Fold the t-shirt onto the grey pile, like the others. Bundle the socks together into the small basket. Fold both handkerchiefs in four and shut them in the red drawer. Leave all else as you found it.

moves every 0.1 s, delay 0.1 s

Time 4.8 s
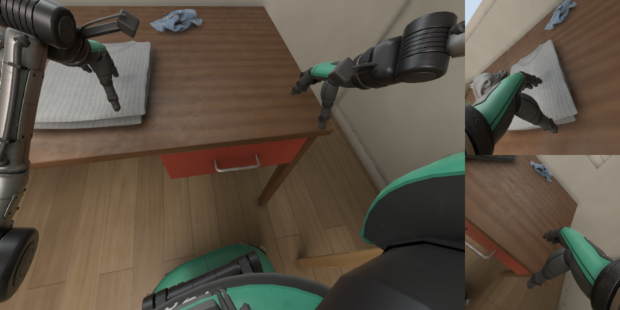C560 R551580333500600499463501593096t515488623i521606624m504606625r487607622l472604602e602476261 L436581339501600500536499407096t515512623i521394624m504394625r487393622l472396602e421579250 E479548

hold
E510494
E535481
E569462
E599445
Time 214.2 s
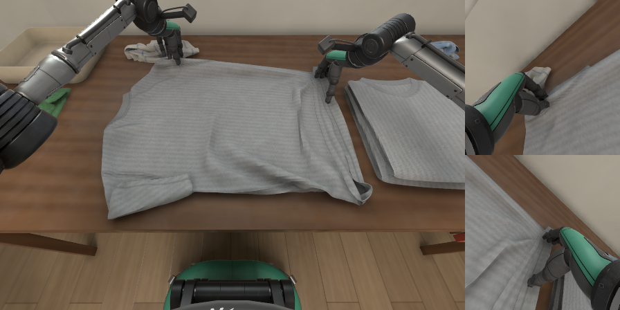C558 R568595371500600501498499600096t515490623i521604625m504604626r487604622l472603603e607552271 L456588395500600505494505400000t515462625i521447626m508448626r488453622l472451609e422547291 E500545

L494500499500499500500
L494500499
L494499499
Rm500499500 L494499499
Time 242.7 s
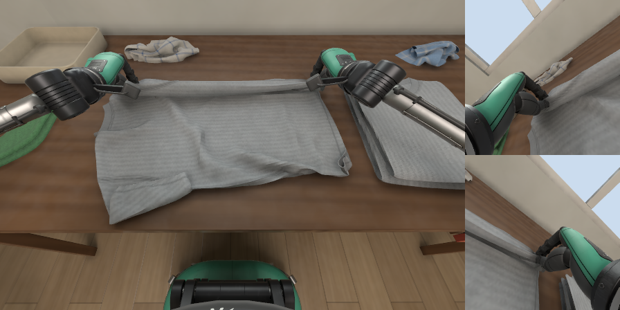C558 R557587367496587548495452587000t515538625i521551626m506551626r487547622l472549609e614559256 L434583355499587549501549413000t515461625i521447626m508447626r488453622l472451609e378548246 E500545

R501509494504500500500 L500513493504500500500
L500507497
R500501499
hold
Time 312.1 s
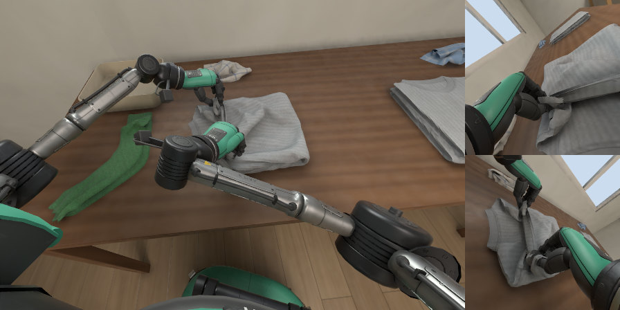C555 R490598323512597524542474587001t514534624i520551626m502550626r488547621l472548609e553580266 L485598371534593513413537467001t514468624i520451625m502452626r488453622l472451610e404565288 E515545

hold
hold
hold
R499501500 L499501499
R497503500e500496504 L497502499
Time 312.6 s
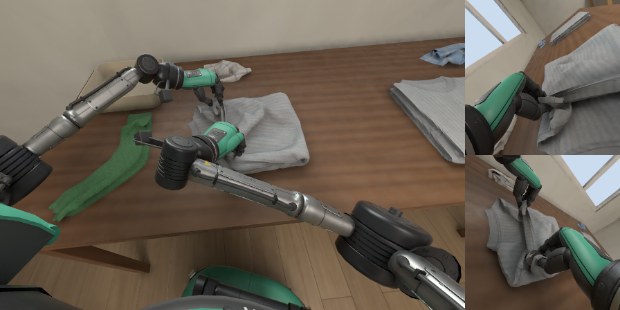C555 R490598323512597524543474587001t514534624i520551626m502550626r488547621l472548609e553580266 L485598371534593513413537467001t514468624i520451625m502452626r488453622l472451610e402563288 E515545

R495504499e500494505 L495504500
R494505500e499495505 L494505500
R495504500e499495504 L495504499
R497503500e500496504 L496503499
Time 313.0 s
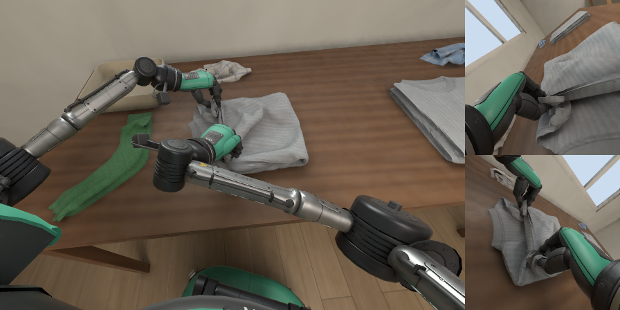C555 R488600323512597523542474587001t514534624i520551626m502550626r488547621l472548609e552578267 L483600371534593513413537467001t514468624i520451625m502452626r488453622l472451610e402563288 E515545

R498501500e500497502
hold
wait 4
Rl500501500 Li499517493
Rt503521492i500489495m503496497r499506501l499506501 Lt503479492i500508496m502502497r499495500l499495501
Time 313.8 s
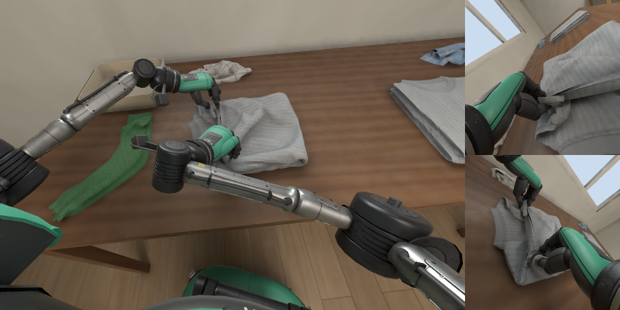C555 R487601323511597523543474587001t514534624i520551626m502550626r488547621l472548609e552577268 L482600371534593513413537467001t514468624i520451625m502452626r487453622l472451610e401563287 E515545

Rt502502498i501509501m501511500r499513501l498516502 Lt502497498i501488502m501488500r497480503l497484501
Rt501487500i500520500m501521499r498529502l500525500 Lt501511500i500476501m501480500r499478500l500475500
Rt501482501i499523499m501525500r500522500l501519499 Lt500516501i500476500m501479500r500477500
Rt500483501i499518498m501515499r501512499 Lt500516501i500483498m501484499r502488498
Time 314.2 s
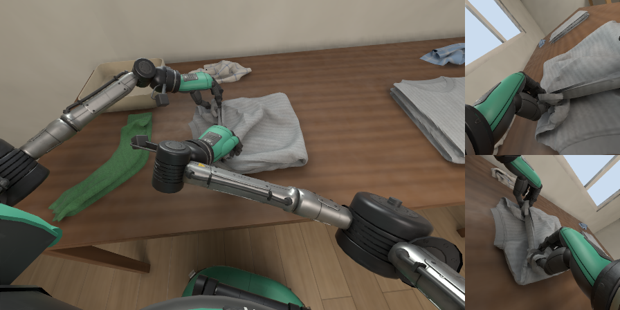C555 R487601323511597523542474587011t515534623i522560626m503560626r486561623l470564611e552577268 L482600371534593513413537467011t515467623i521440627m503441625r485436624l470436611e401563287 E515545

Rt500492500i500507499m501507499r502504498l501506499 Lt500507501i500494499m501491500l501494499
Rt500498500i500501500r501502499 Lt500502500
hold
hold
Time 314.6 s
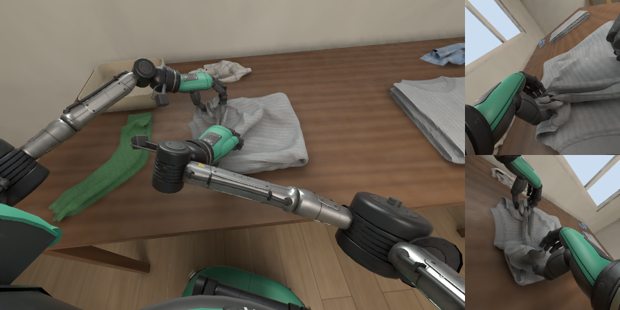C555 R487601323511597523542474587043t515518624i521576625m504575625r488575621l472576609e552577268 L482600371534593513413537467042t515482624i521425625m504425625r487425622l472423609e401563287 E515545

hold
Rm500499500
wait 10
R494495496t500495500i500505500m500506500r500505500l500505500e497494505 L493496499t500505500i500495500m500495500r500495500l501495500
R489490493t500493500i500508500m500508500r500508500l501505500e493490508 L488491499t500508500i500492500m500492500r500492500l501493500
R487482493500499500500l501505500e486502498 L488483499l500493500
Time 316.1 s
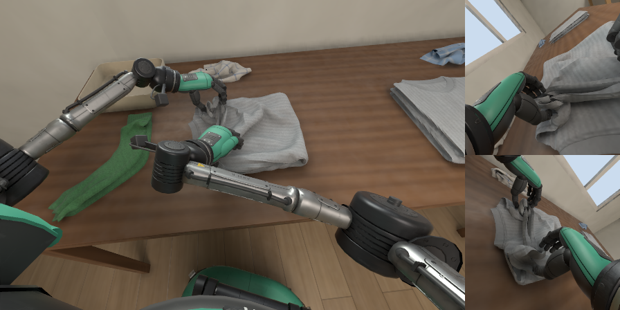C555 R486600323511597523543474587044t515517624i521576625m504576625r488577621l472578609e551576269 L481600370534593513413537467043t515482624i521424625m504424625r487423622l472421609e400563287 E515545

R491476495t500496500i500503500l500504500e474525476 L493477499499499502500
R501470498500499500500r500501500e475526473 L500470500498499505500l500499500
R510467501501498499500e484515482 L509466500498500506500
R514472504e493508490 L514470502498500506500
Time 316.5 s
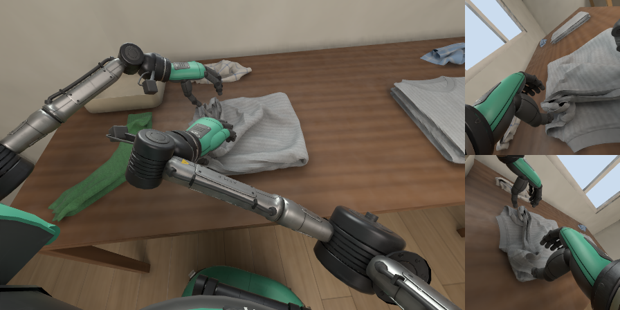C555 R483590321511597523541474587057t515511624i521583625m504583625r488584621l473585609e543582263 L478590370531594512412533466057t515489624i521417625m504417625r487417622l472414609e399559287 E515545

R516482504e497506493 L517480502498500506500
R518490503499502500500e499507492 L518488502498501505500
R519494502498503501500e499508491 L520493502498501504500
R522496502498504501500e500508490 L523496503498501504500
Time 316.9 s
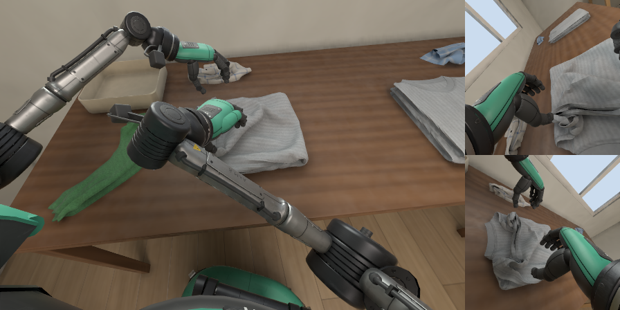C555 R490581322511597524541474588057t515511624i521583625m504583625r488584621l472585609e541585259 L484581371523597509409525466057t515490624i521417625m504417625r487417622l472414609e403555294 E515545

R525497502499504501500e503508491 L526496503499501504500
R528497503498504501500e505507492 L529497503499501504500
R531498503498504501500e507506493 L531498504499501504500
R534498503498504501500e510506494 L534498505499501504500
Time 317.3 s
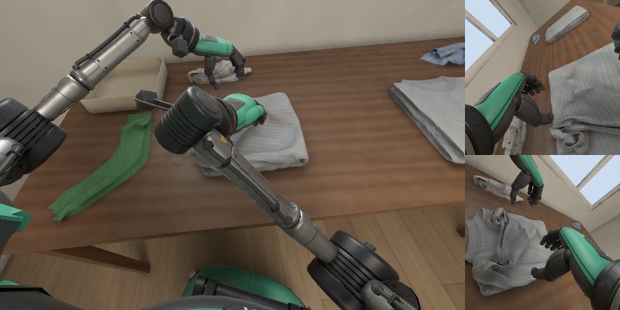C555 R500580323510597520546478586057t515511624i521583625m504583625r488584621l472585609e542589255 L495580372517598506408518466057t515490624i521417625m504417625r487417622l473414609e412554300 E515545

R536499504498505501500e513505495 L537498505499501503500
R539498504498505501500e515504497 L540498505499501503500
R540499504498504501500 L540498505500501504500
R534500503498503500500 L535499504500501503500
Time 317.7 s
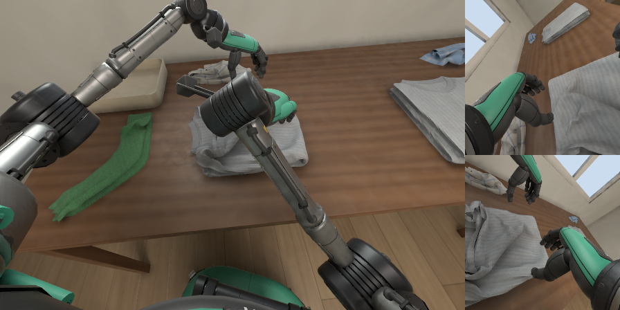C555 R516579325509598516552481583057t515511624i521583625m504583625r488584621l472585609e547591253 L511579375512599504406513468057t515490624i521417625m504417625r487417622l473414609e427552307 E515545

R525499502499502500500 L526499503500501502500
R513499501 L513499501
L503499500
hold
